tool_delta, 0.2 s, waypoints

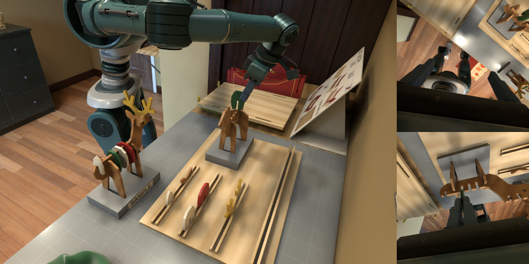R 146 334 694, -30 94 15, -45 0 -89, 5. L -17 169 898, 0 100 0, -8 0 -100, 110. Base. Camera 543, 1 56 83, 100 -2 0

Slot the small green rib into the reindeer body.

R504500510500500500495 L500500500 B500500500
